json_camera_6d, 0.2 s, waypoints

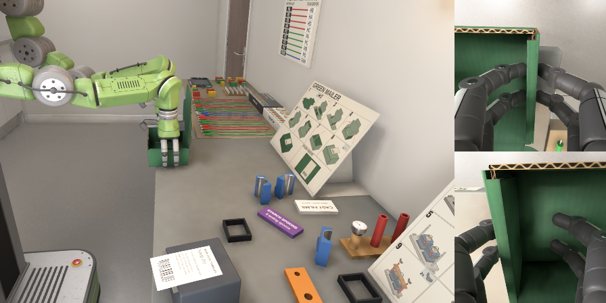R -196 24 1087, -4 90 43, -22 -43 88, 51, tips 18 -33 147, 18 34 146, -18 33 146, -18 -33 147. L -243 -67 1235, -5 91 41, -21 -42 89, 7, tips 19 13 143, 18 -10 143, -18 -10 143, -18 13 143. Base. Camera 1353, 7 -91 -41
{"right": {"position": [-0.196, 0.024, 1.087], "rotation": [-0.976, 0.059, -0.211, -0.215, -0.429, 0.877], "gripper": 0.051, "thumb": [0.018, -0.033, 0.147], "index": [0.018, 0.034, 0.146], "middle": [-0.018, 0.033, 0.146], "ring": [-0.018, -0.033, 0.147]}, "left": {"position": [-0.243, -0.067, 1.235], "rotation": [-0.977, 0.037, -0.209, -0.206, -0.416, 0.886], "gripper": 0.007, "thumb": [0.019, 0.013, 0.143], "index": [0.018, -0.010, 0.143], "middle": [-0.018, -0.010, 0.143], "ring": [-0.018, 0.013, 0.143]}, "base": [0.000, 0.000, 0.000]}

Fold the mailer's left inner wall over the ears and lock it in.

{"right": {"position": [-0.198, 0.033, 1.091], "rotation": [-0.976, 0.053, -0.209, -0.212, -0.411, 0.887], "gripper": 0.060, "thumb": [0.018, -0.033, 0.147], "index": [0.018, 0.043, 0.150], "middle": [-0.018, 0.033, 0.146], "ring": [-0.018, -0.033, 0.147]}, "left": {"position": [-0.241, -0.062, 1.236], "rotation": [-0.977, 0.034, -0.209, -0.204, -0.416, 0.886], "gripper": 0.012, "thumb": [0.019, 0.014, 0.143], "index": [0.018, -0.013, 0.143], "middle": [-0.018, -0.013, 0.143], "ring": [-0.018, 0.014, 0.143]}, "base": [0.000, 0.000, 0.000]}
